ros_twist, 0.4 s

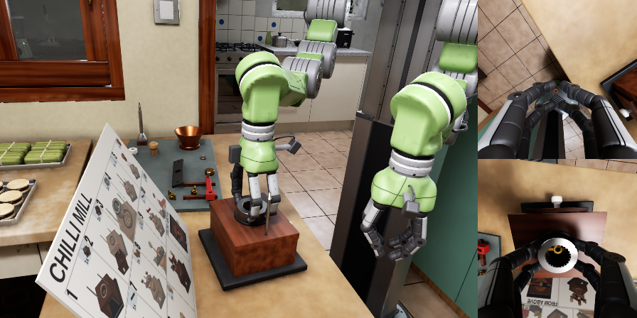R 563 108 119, 0 0 -100, 23 97 0, 46, tips 19 -30 147, 18 32 146, -18 32 146, -18 -31 146. L 436 329 116, 0 0 -100, 59 -81 0, 4, tips 18 10 147, 18 -10 147, -18 -10 147, -18 10 147. Base. Camera 935 569 490, -53 -74 -42, -82 57 5

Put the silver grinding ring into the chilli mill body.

right_twist: {linear: {x: 0.000, y: 0.001, z: -0.011}, angular: {x: 0.00, y: 0.00, z: 0.00}}
right_gripper: {position: 0.031}
right_thumb: {thumb_x: 0.000, thumb_y: 0.000, thumb_z: 0.000}
right_index: {index_x: 0.000, index_y: 0.000, index_z: 0.000}
right_middle: {middle_x: 0.000, middle_y: 0.000, middle_z: 0.000}
right_ring: {ring_x: 0.000, ring_y: 0.000, ring_z: 0.000}
left_twist: {linear: {x: 0.000, y: 0.000, z: 0.000}, angular: {x: 0.00, y: 0.00, z: 0.00}}
left_gripper: {position: 0.004}
left_thumb: {thumb_x: 0.000, thumb_y: 0.000, thumb_z: 0.000}
left_index: {index_x: 0.000, index_y: 0.000, index_z: 0.000}
left_middle: {middle_x: 0.000, middle_y: 0.000, middle_z: 0.000}
left_ring: {ring_x: 0.000, ring_y: 0.000, ring_z: 0.000}
cmd_vel: {linear: {x: 0.000, y: 0.000}, angular: {z: 0.000}}
